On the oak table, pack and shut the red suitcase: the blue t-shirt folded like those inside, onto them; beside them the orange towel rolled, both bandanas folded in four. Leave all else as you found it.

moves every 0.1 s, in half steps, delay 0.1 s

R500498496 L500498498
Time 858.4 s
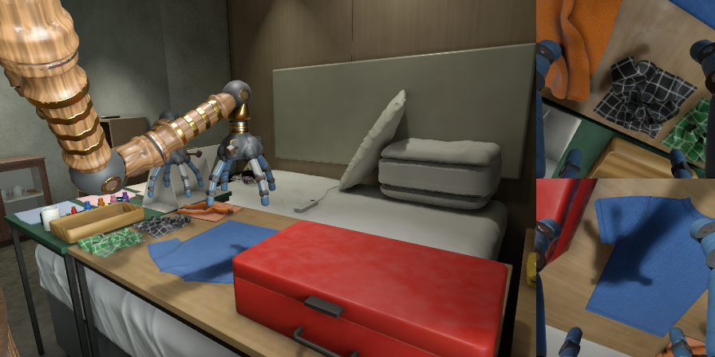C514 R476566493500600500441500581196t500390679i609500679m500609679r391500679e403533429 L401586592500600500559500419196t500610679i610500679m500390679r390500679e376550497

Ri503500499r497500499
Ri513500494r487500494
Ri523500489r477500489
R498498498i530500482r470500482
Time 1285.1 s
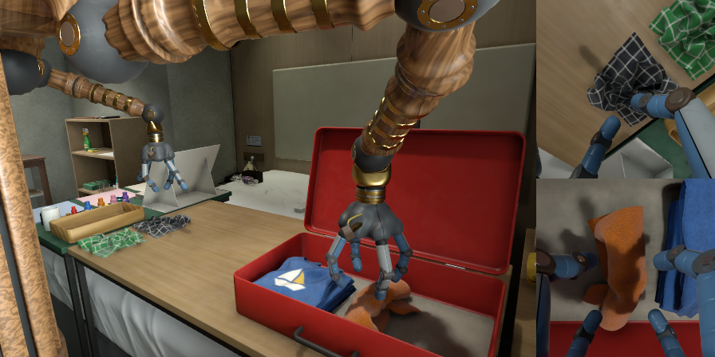C514 R548594419500600500490500599106t500437679i563500679m500562679r437500679e535469331 L391579575499600500438500422026t500523679i646500657m500477679r354500657e296468562

R500444492e492458494
R502444490e492456498
R501446488
R501446488
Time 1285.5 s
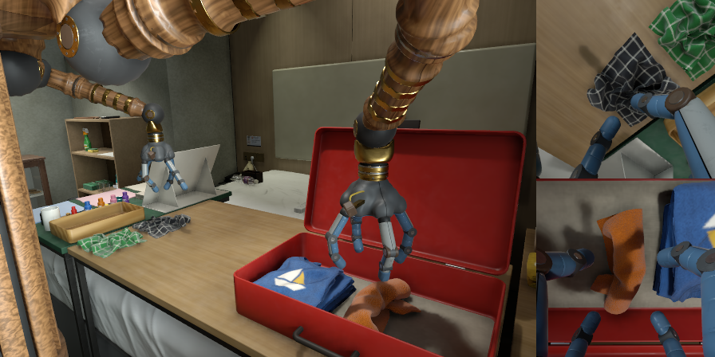C514 R549582417500600500490500599110t500435679i565500679m500565679r435500679e532459328 L391579575499600500438500422026t500523679i646500657m500477679r354500657e296468562

R501452486
R503456486
R501468488
R500478492
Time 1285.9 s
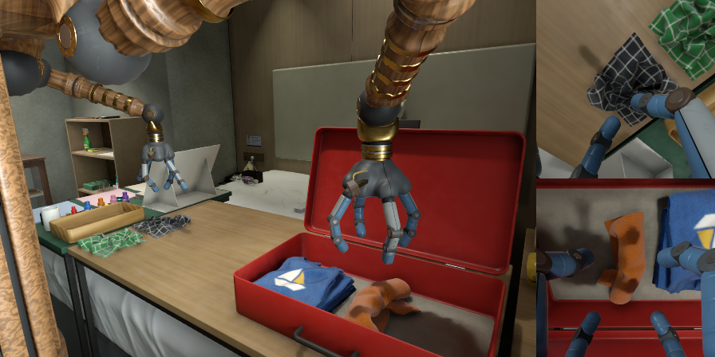C514 R549573414500600500490500599110t500435679i565500679m500565679r435500679e529453324 L391579575499600500438500422026t500523679i646500657m500477679r354500657e296468562

R500488496
hold
hold
hold
R494498496500498500500
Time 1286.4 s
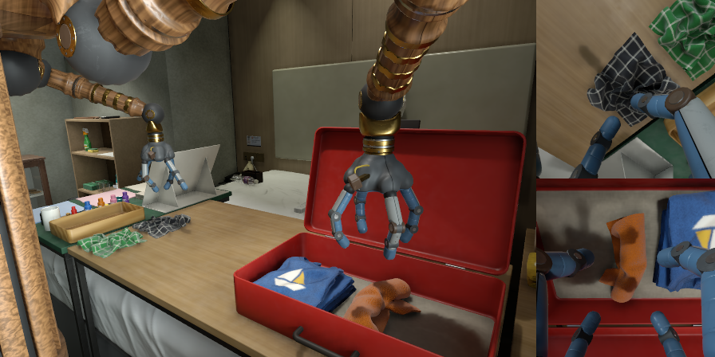C514 R549572414499600500490500599110t500435679i565500679m500565679r435500679e528452324 L391579575499600500438500422026t500523679i646500657m500477679r354500657e296468562

R490498492500494500500
R485498485500490498500e496492500
R479500481500488498500
R475498479500486500500
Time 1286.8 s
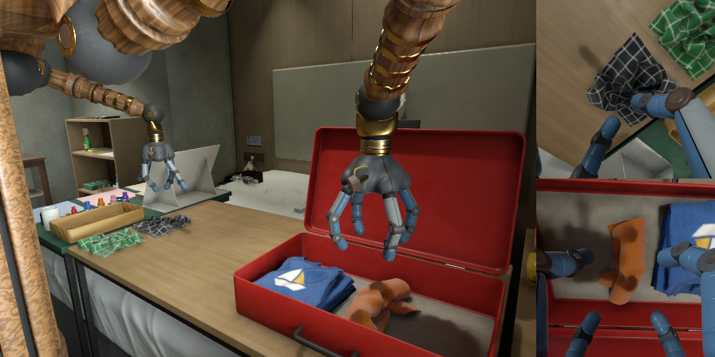C514 R547572411500600500483500599110t500435679i565500679m500565679r435500679e527450322 L391579575499600500438500422026t500523679i646500657m500477679r354500657e296468562

R473498475500484500500
R473498475500482500500
R473498475500482500500
R473500475500484500500
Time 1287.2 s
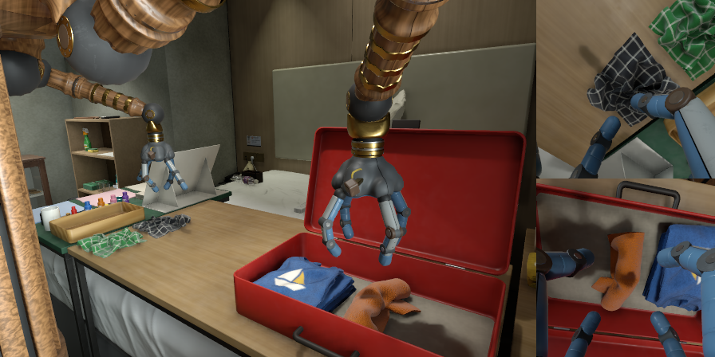C514 R541572406500600500470500595110t500435679i565500679m500565679r435500679e523449317 L391579575499600500438500422026t500523679i646500657m500477679r354500657e296468562

R473500475500484500500e486488489
R477498477498484500500
R479498481498486500500
R483498485500490500500
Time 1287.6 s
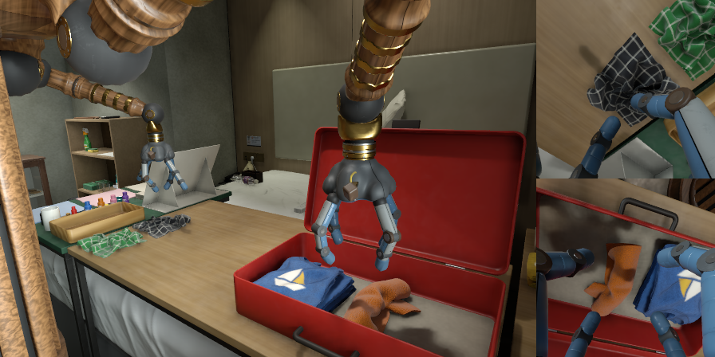C514 R536572401501600499459501591110t500435679i565500679m500565679r435500679e519447314 L391579575499600500438500422026t500523679i646500657m500477679r354500657e296468562

R488498489500494500500
R494498494
hold
R498500498
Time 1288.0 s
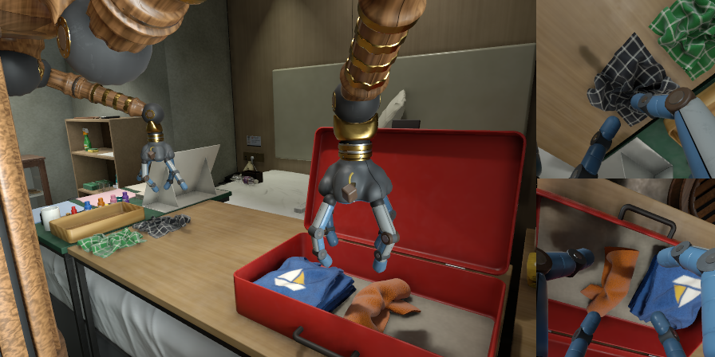C514 R535572400501600499457501590110t500435679i565500679m500565679r435500679e518446313 L391579575499600500438500422026t500523679i646500657m500477679r354500657e296468562

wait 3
R502500500502500500500t500506500i495500500m500494500r506500500
R508502500504500502500t500511500i489500500m500488500r511500500
R516504501504504502500t500512500i488500500m500487500r512500500
R522506503506506502500t500512500i488500500m500487500r512500500
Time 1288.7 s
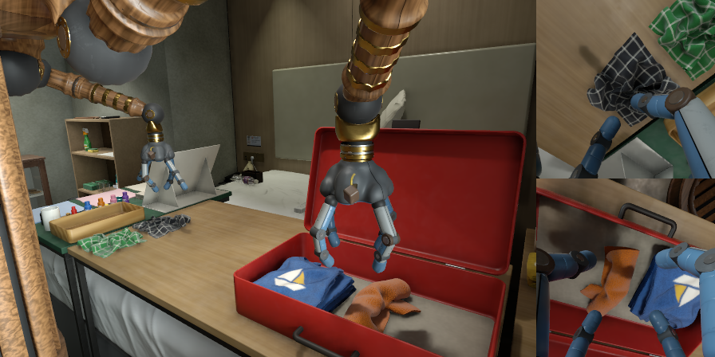C514 R536572400500600501457499590094t500444679i558500679m500557679r443500679e518448312 L391579575499600500438500422026t500523679i646500657m500477679r354500657e296468562

R524508505508504502500t500512500i488500500m500487500r512500500
R526510505508504502500t500512500i488500500m500487500r512500500
R528510505508506502500t500513500i488500500m500486500r513500500
R528510505510508502500t500513500i488500500m500486500r513500500
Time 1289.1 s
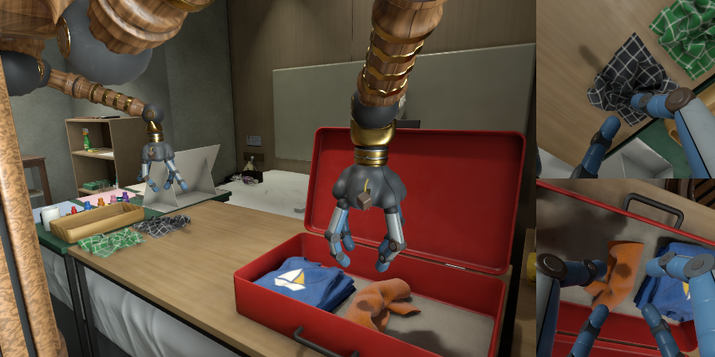C514 R542574402497600506461493592062t500459679i543500679m500541680r457500679e518452310 L391579575499600500438500422026t500523679i646500657m500477679r354500657e296468562

R528512505510506502500t500513500i488500500m500486499r513500500
R528512505510506500500t500513500i487500500m500486499r513500500
R526512507508506500500t500513499i487500499m500486499r514500499e504522498
R526514507508506502500t500513499i487500499m500487499r514500499e506522500
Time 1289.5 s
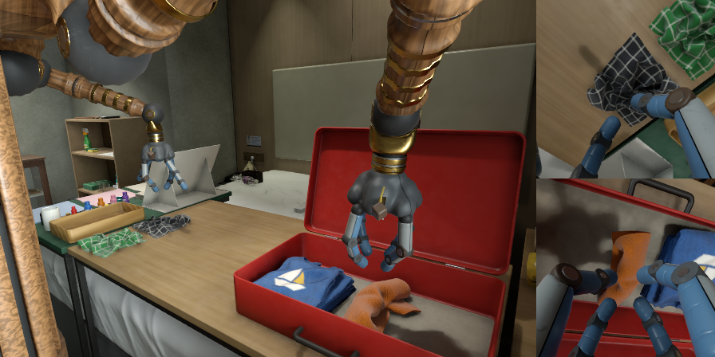C514 R548577403496599514466486593028t500476679i529500679m500524679r473500680e518458308 L391579575499600500438500422026t500523679i646500657m500477679r354500657e296468562

R526514507510506502500t500506500i487500500m500494500r512500500
R526514507510508502500t500504500i493500500m500495500r506500500
R524514507508508502500t500502500i494500500r504500499
R524516509508506502500t500503499i496500498m500495498r505500498
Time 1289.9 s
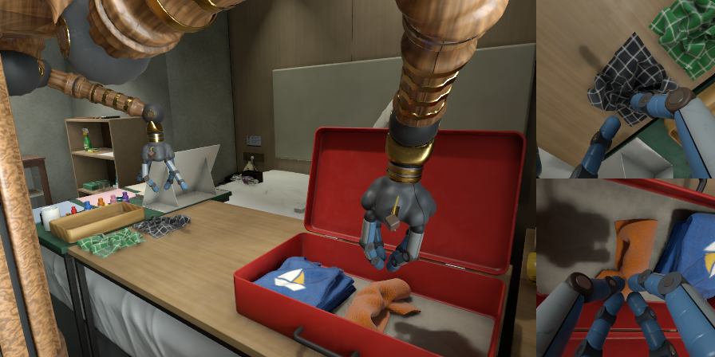C514 R555581405494598520471479593009t500486679i516500679m500515679r485500680e518465308 L391579575499600500438500422026t500523679i646500657m500477679r354500657e296468562

R524516511510506502500t500506497i492500495m500491495r509500495
R522516511510508502500t500500501i499500500m500499500r501500500
R522516511510506502500t500499501m500501501
R519518513510506502500e504530502
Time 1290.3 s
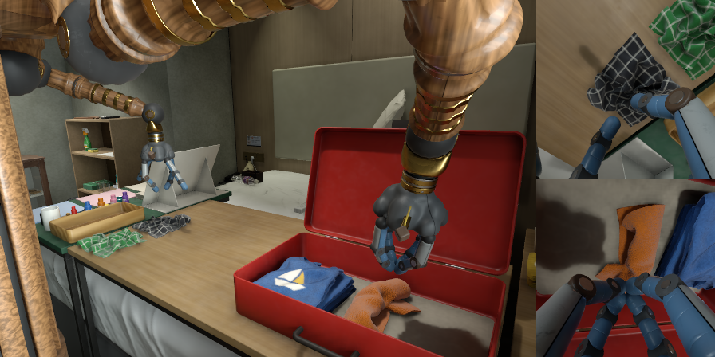C514 R560585408493596527476472593006t500487679i513500679m500512679r487500679e519473307 L391579575499600500438500422026t500523679i646500657m500477679r354500657e296468562

R519518513510506502500
R519518513508506502500
R521516513508504502500
R519516515508504502500
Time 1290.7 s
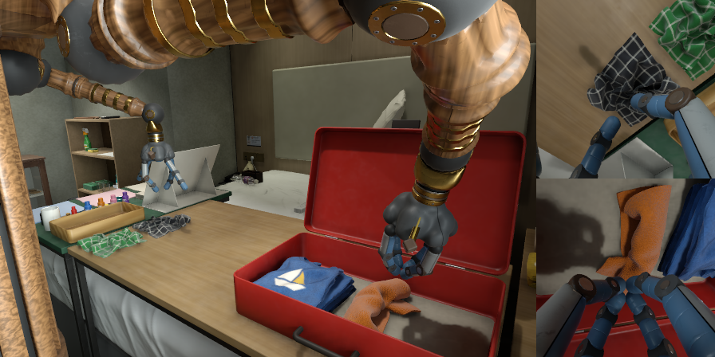C514 R565589412491594534481465592007t500487679i514500679m500513679r487500679e519480308 L391579575499600500438500422026t500523679i646500657m500477679r354500657e296468562

R519518515510504502500
R519518513510504502500
R517518513508506502500
R517518515508506502500e507526512
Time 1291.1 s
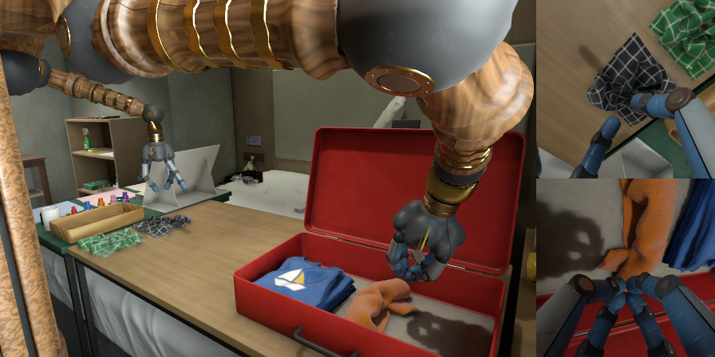C514 R569593415490591540485459590007t500487679i514500679m500513679r487500679e520488310 L391579575499600500438500422026t500523679i646500657m500477679r354500657e296468562

R517520515508504502500
R517520513510504502500
R516522511510504504500
R512526507510506504500
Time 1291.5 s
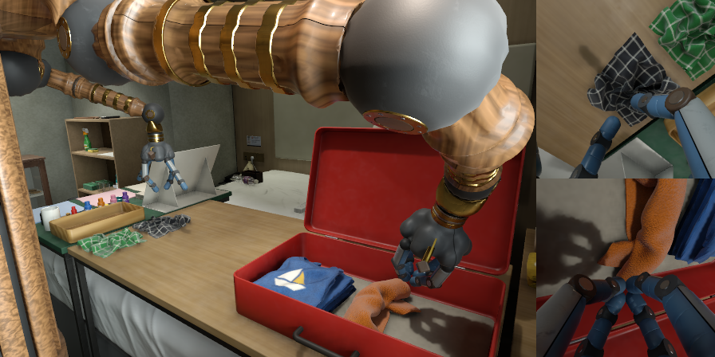C514 R574598419489588547489452587007t500487679i514500679m500513679r487500679e520496312 L391579575499600500438500422026t500523679i646500657m500477679r354500657e296468562

R508528506508506502500
R504528506506504502500
R502528506504502500500
R498530508e503518512
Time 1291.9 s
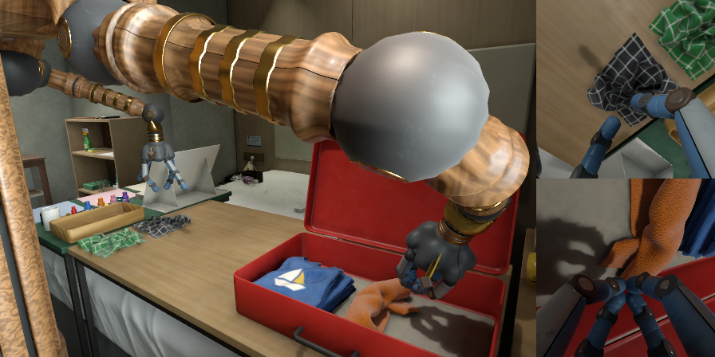C514 R575604420488585552493447585007t500487679i514500679m500513679r487500679e519504313 L391579575499600500438500422026t500523679i646500657m500477679r354500657e296468562

R496530510
R496528510
R494526508
R494522506
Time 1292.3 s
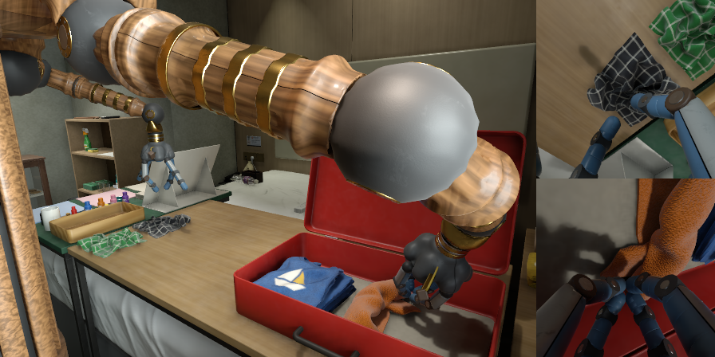C514 R575611422488585552493447585007t500487679i514500679m500513679r487500679e520508316 L391579575499600500438500422026t500523679i646500657m500477679r354500657e296468562

R494516504
R496508502
R498504502
hold
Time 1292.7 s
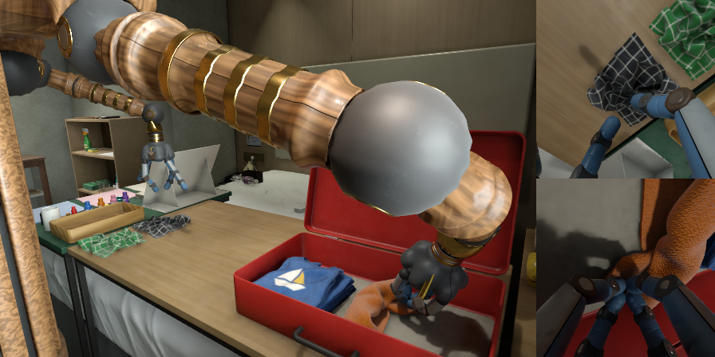C514 R574615423488585552493447585007t500487679i514500679m500513679r487500679e520510317 L391579575499600500438500422026t500523679i646500657m500477679r354500657e296468562

hold
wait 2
R498500500
hold
R496502502
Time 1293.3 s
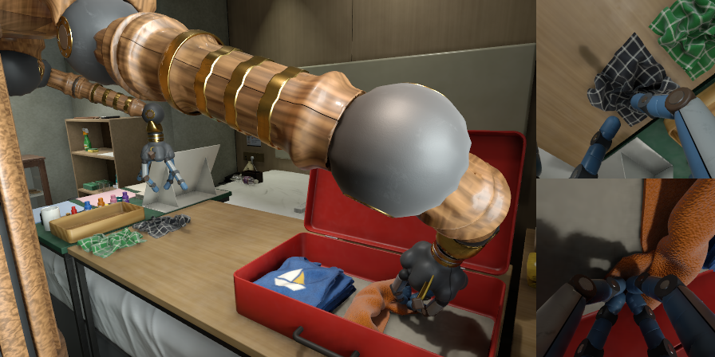C514 R574615424488585552493447585007t500487679i514500679m500513679r487500679e520510317 L391579575499600500438500422026t500523679i646500657m500477679r354500657e296468562

hold
R498502502
R498500502
hold
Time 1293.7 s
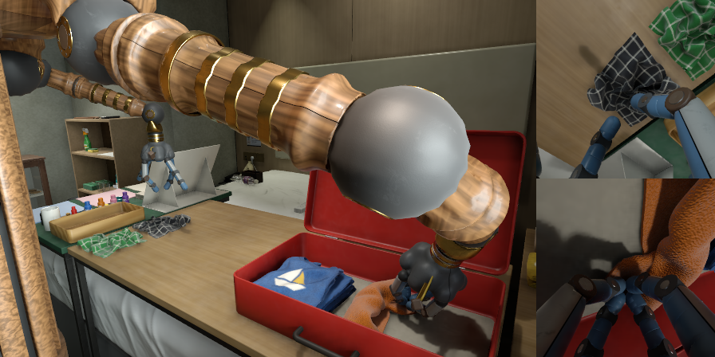C514 R574616424488585552493447585006t500487679i514500679m500513679r487500679e520511317 L391579575499600500438500422026t500523679i646500657m500477679r354500657e296468562

hold
hold
R498500500
hold
R498502502
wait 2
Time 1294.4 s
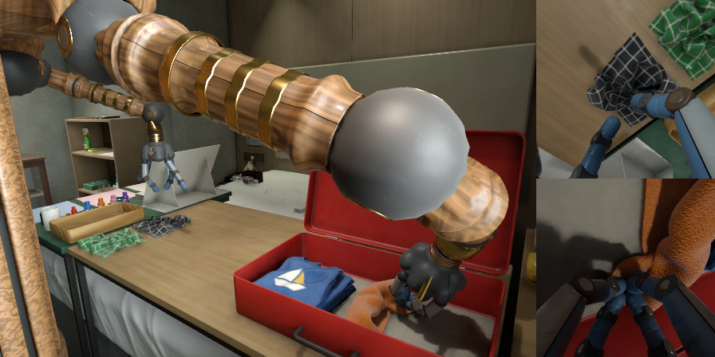C514 R574616424488585552493447585006t500488678i514500679m500513679r487500679e520511318 L391579575499600500438500422026t500523679i646500657m500477679r354500657e296468562

R498500500
Rt500499500
hold
hold
R498500500
R498502500
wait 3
R498502500t500498501
hold
hold
R498502502t500497502
R496502504
R496502506
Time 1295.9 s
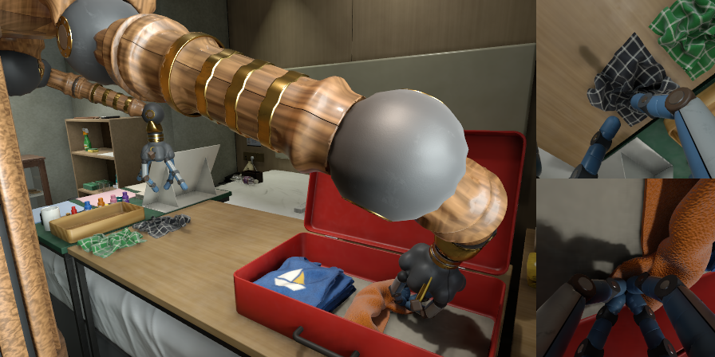C514 R574617425488585552493447585005t500488678i514500679m500513679r487500679e520511318 L391579575499600500438500422026t500523679i646500657m500477679r354500657e296468562

R494502506
R494502510
R493502512
R491502514t500496503
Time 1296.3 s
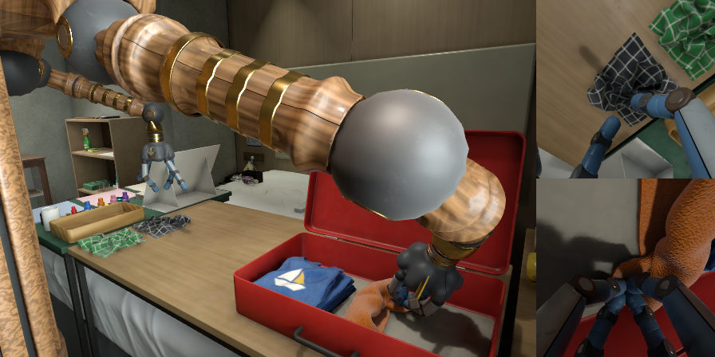C514 R573617427488585552493447585005t500488678i514500679m500513679r487500679e520511319 L391579575499600500438500422026t500523679i646500657m500477679r354500657e296468562

R491502512
R491502512
R491504512t500495502
R491504514
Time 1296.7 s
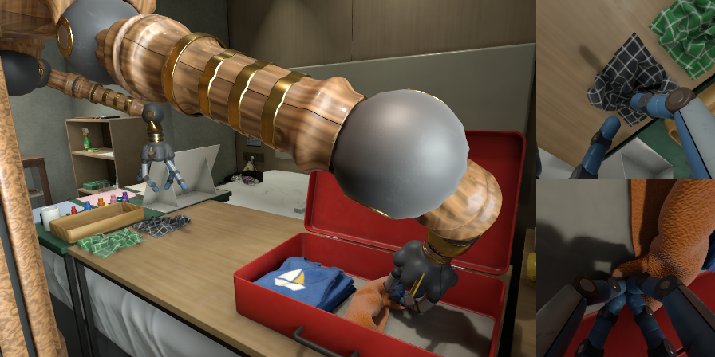C514 R572617429488585552493447585005t500489679i514500679m500513679r487500679e521512319 L391579575499600500438500422026t500523679i646500657m500477679r354500657e296468562

R493502514
R493502512t500494503
R491504512
R491504512
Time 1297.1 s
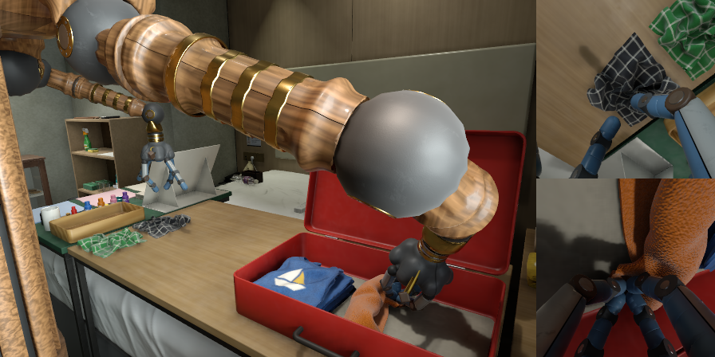C514 R571617432488585552493447585006t500488679i514500679m500513679r487500679e522512320 L391579575499600500438500422026t500523679i646500657m500477679r354500657e296468562

R492502510
R494502508
R494504508
hold
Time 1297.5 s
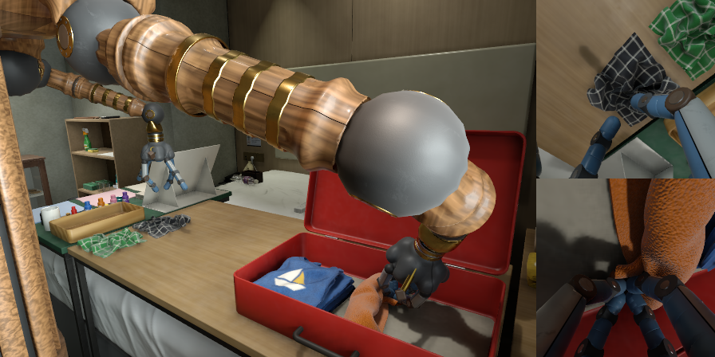C514 R570616433488585552493447585006t500488679i514500679m500513679r487500679e522512321 L391579575499600500438500422026t500523679i646500657m500477679r354500657e296468562

Rt500494503
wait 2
R500494498t500488503i504500500m500505500r495500500
R500486496t500479502i510500500m500511500r490500500
R500476490t500474500i515500500m500515500r485500500
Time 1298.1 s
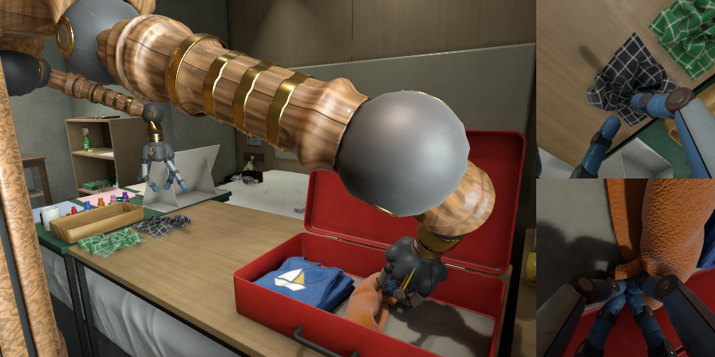C514 R570615433488585552493447585013t500483680i515500679m500515679r485500679e522511321 L391579575499600500438500422026t500523679i646500657m500477679r354500657e296468562

R501466484t500472498i518500500m500518500r482500500
R503456478496496498500t500474497i519500500m500518500r481500500
R505452474492494496500t500488498i517500500m500517500r482500500e510450490
R501454470490492496500t500501501e512446493
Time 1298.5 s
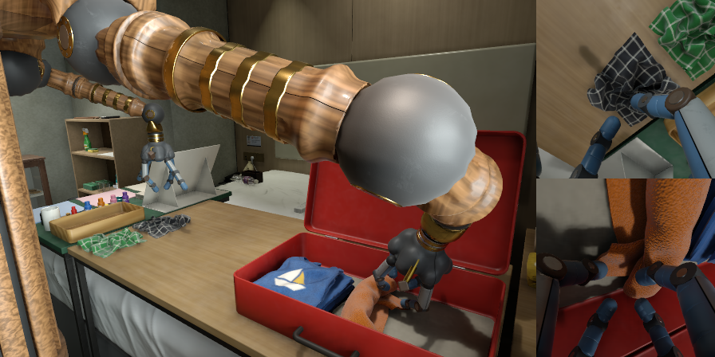C514 R571608430489586550491449586067t500449677i536500679m500536678r464500679e522504317 L391579575499600500438500422026t500523679i646500657m500477679r354500657e296468562

R497458468488492493500t500507502r494500500
R498460464488492493500
R494460462488490495500t500503500
R490462459488490495500
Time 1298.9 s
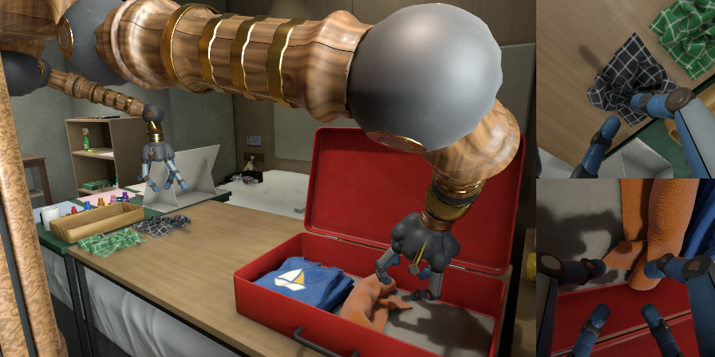C514 R571599422490590542484457589070t500454679i544500679m500544679r455500679e523493314 L391579575499600500438500422026t500523679i646500657m500477679r354500657e296468562

R486464461488492493500e499446488
R482462465488492493500
R477460471486490493500
R471462475484490495500
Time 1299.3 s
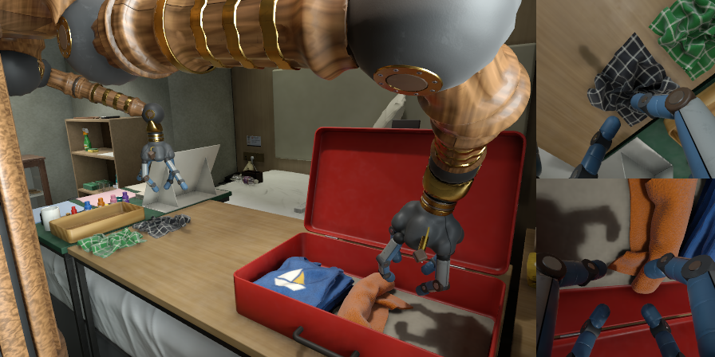C514 R568591414492594533476467591070t500455679i544500679m500544679r455500679e521481310 L391579575499600500438500422026t500523679i646500657m500477679r354500657e296468562

R467462478484490495500
R463462478484490495500e504438506
R463464478484490495500
R461466480484490495500
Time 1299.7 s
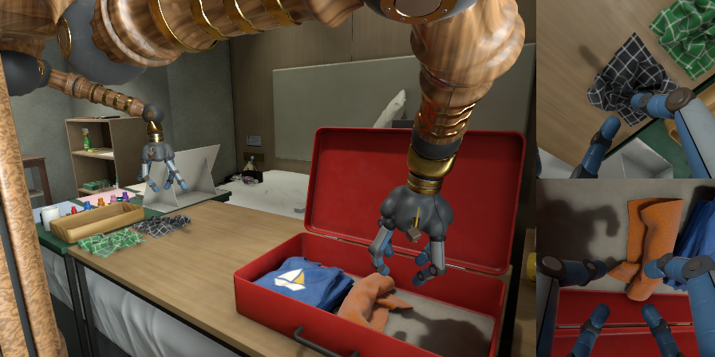C514 R561583408495598521468479592070t500455679i544500679m500544679r455500679e521467310 L391579575499600500438500422026t500523679i646500657m500477679r354500657e296468562

R461468480484490497500
R459470482484492497500
R457470484486492495500
R459474486486492497500
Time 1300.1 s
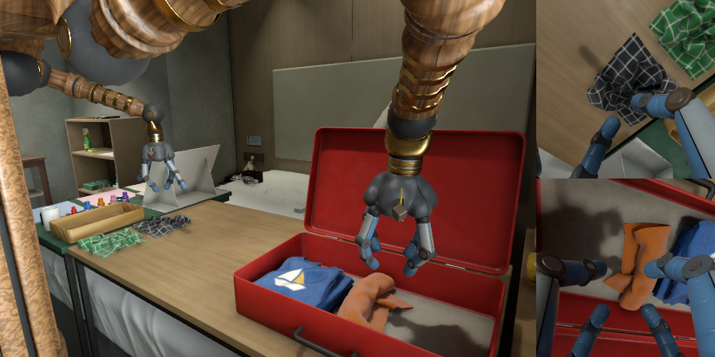C514 R553577404498600509461491592070t500455679i544500679m500544679r455500679e520457311 L391579575499600500438500422026t500523679i646500657m500477679r354500657e296468562

R462478488488494497500e505462516
R470484493492496498500
R480490495494496500500
R488496495
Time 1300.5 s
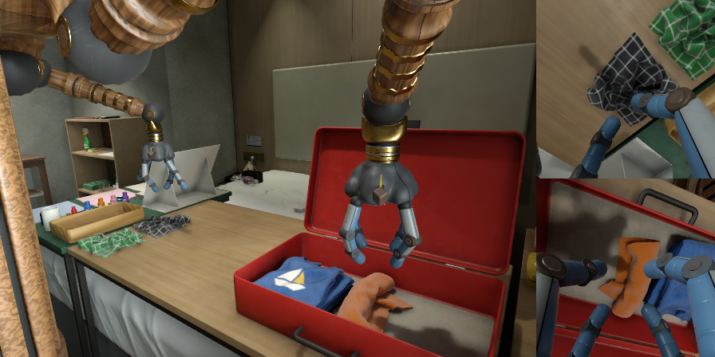C514 R546573401500600501457499590070t500455679i544500679m500544679r455500679e520451313 L391579575499600500438500422026t500523679i646500657m500477679r354500657e296468562

R496496498
hold
hold
R500502502t500497500i504500500m500504500r496500500
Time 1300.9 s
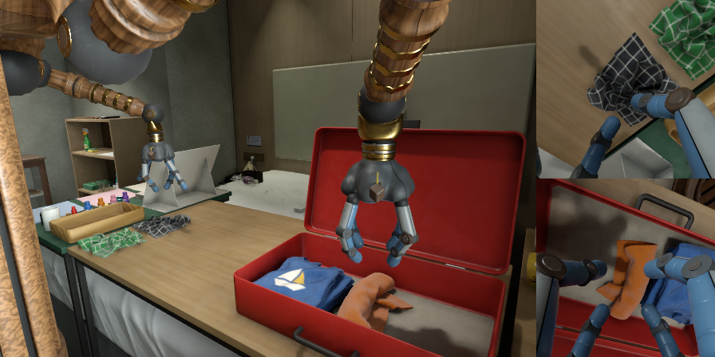C514 R545572401499600500456499590070t500455679i544500679m500544679r455500679e520450313 L391579575499600500438500422026t500523679i646500657m500477679r354500657e296468562

R500504508500502500500t500491500i509500500m500510500r491500500
R501506512500504500500t500486500i514500500m500514500r486500500
R503508516500506500500t500484500i517500500m500517500r483500500
R505510520500506498500t500484500i518500500m500517500r482500500
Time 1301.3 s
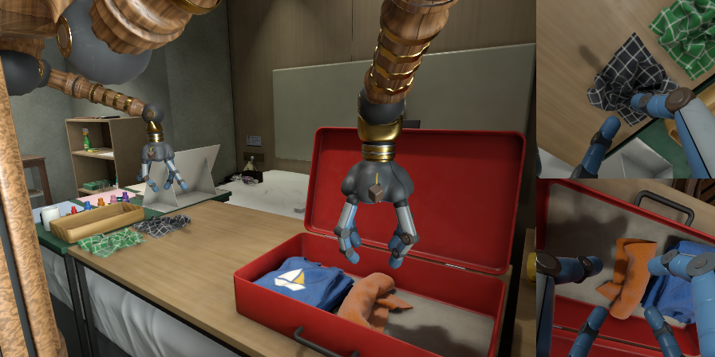C514 R546573403499600500458499591093t500443679i555500679m500556679r444500679e523452315 L391579575499600500438500422026t500523679i646500657m500477679r354500657e296468562

R505512522500508498500t500483500i518500500m500518500r482500500
R505512522500508500500t500487500i514500500m500514500r486500500
R505512520500506500500
R505514522500506500500
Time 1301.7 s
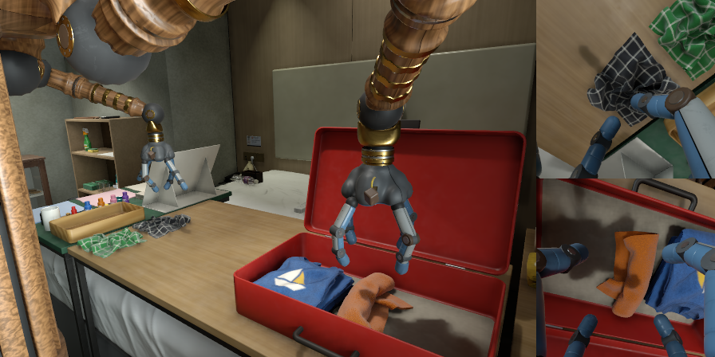C514 R547576408499600500463500593132t500424679i575500679m500575679r424500679e527456320 L391579575499600500438500422026t500523679i646500657m500477679r354500657e296468562

R505516522500508498500
R505516520500508498500e519512525
R503516518500508500500
R503516518500508500500
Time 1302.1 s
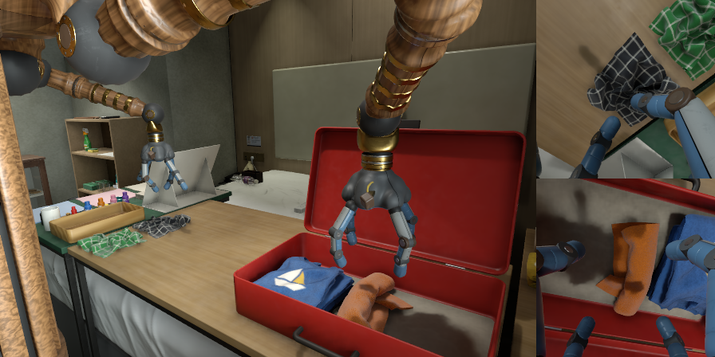C514 R549580413500600500469500595135t500423679i577500679m500577679r422500679e530459324 L391579575499600500438500422026t500523679i646500657m500477679r354500657e296468562

R503518518500508498500
R503518518500508498500
R503518518500508500500
R503520516500508500500
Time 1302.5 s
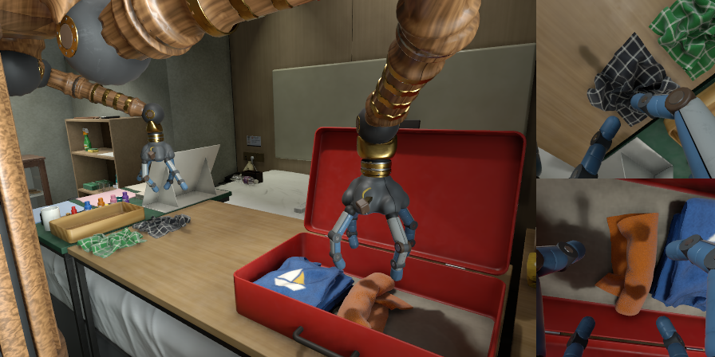C514 R550584417500600499475500597135t500423679i577500679m500577679r422500679e533464328 L391579575499600500438500422026t500523679i646500657m500477679r354500657e296468562

R503522514500506498500
R503520514500504498500
R503520514502504500500
R501522514502504500500
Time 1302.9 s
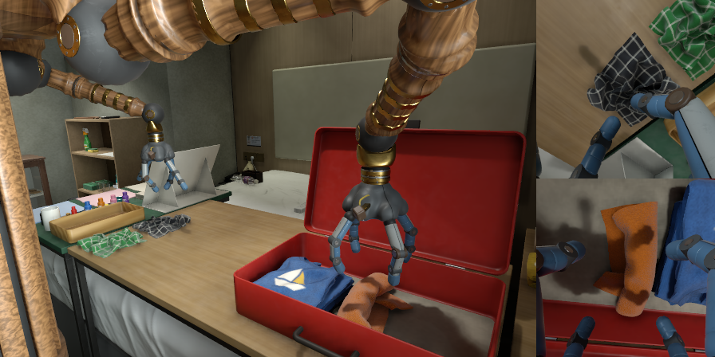C514 R551589421500600499479501598135t500423679i577500679m500577679r422500679e535468332 L391579575499600500438500422026t500523679i646500657m500477679r354500657e296468562

R501522512500504500500e513516525
R501524512500504500500
R501524512500504498500
R502524510500504498500
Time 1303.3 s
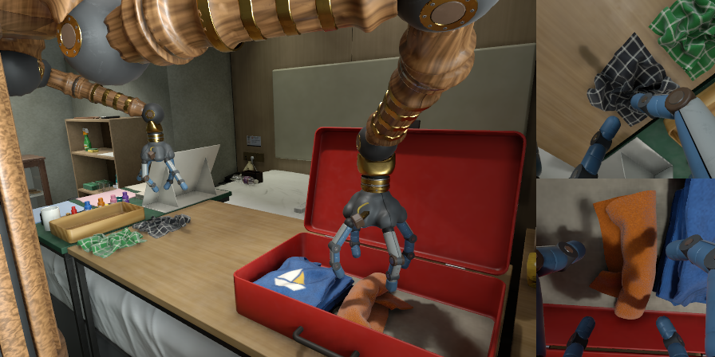C514 R552595424500600500482500598135t500423679i577500679m500577679r422500679e538473335 L391579575499600500438500422026t500523679i646500657m500477679r354500657e296468562

R502524508500504500500
R500526504500504500500
R500526502500504498500
R500524500
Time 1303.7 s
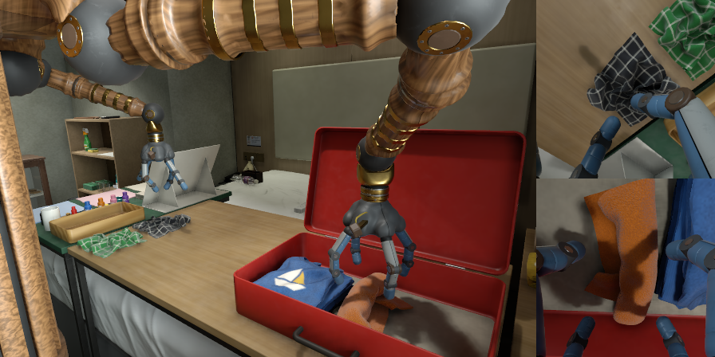C514 R552601426500600499485501599135t500423679i577500679m500577679r422500679e538477337 L391579575499600500438500422026t500523679i646500657m500477679r354500657e295468562

R498526500
R498526500
R498526500e504518510
R498524498e504514510
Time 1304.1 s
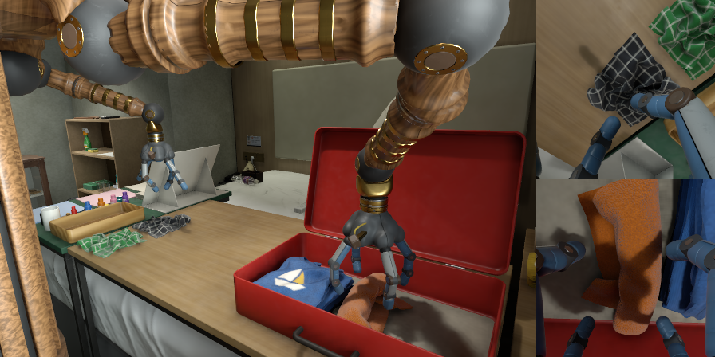C514 R553607426500600499486501599135t500423679i577500679m500577679r422500679e539482339 L391579575499600500438500422026t500523679i646500657m500477679r354500657e295468562

R498520498e504512510
R498514498
R498510500
hold
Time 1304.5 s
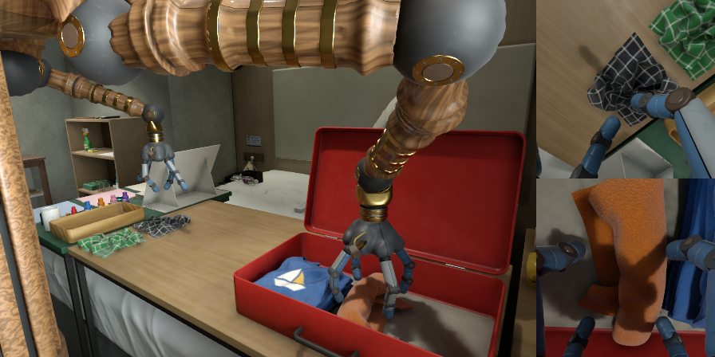C514 R552611426500600500486500599135t500423679i577500679m500577679r422500679e539484340 L391579575499600500438500422026t500523679i646500657m500477679r354500657e296468562

hold
Rm500501500
hold
R498500498
Rm501501500
R500502498
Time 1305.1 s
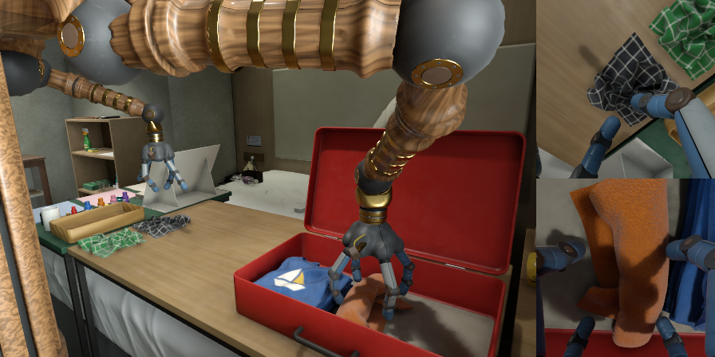C514 R552612426500600500486500599135t500423679i577500679m500577679r422500679e539484340 L391579575499600500438500422026t500523679i646500657m500477679r354500657e295468562

R502506496
R502510496502502502500m500501500
R504508494
R508504490500502500500
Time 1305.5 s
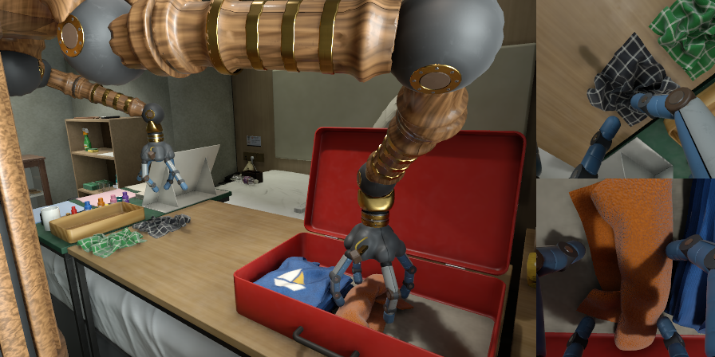C514 R553614425499600500487500599136t500423679i577500679m501578679r422500679e539486339 L391579575499600500438500422026t500523679i646500657m500477679r354500657e295468562

R511500488
R511500488500502500500m499500500
R511500488500504500500
R508498490
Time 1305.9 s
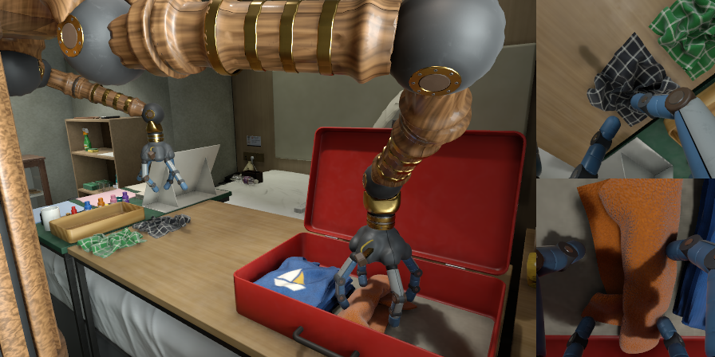C514 R556614423499600500489500599136t500423679i577500679m500578679r422500679e538486338 L391579575499600500438500422026t500523679i646500657m500477679r354500657e295468562

R508498490500502498500
R511498488500504498500
R511498486500504500500
R511498488
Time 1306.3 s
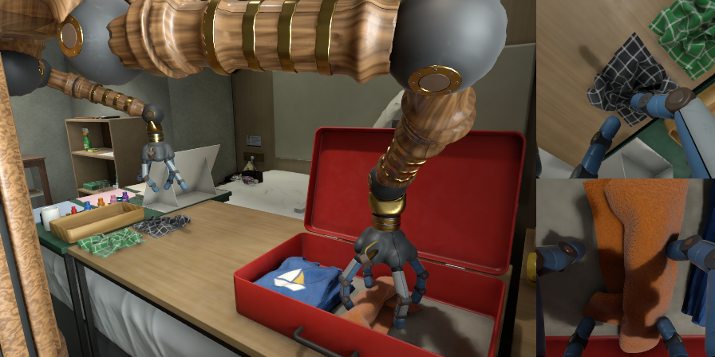C514 R558614421500600500491500600136t500423679i577500679m500578679r422500679e537486336 L391579575499600500438500422026t500523679i646500657m500477679r354500657e295468562

R511498488500502500500
R511498488500504500500
R509498488500504500500
R508498490
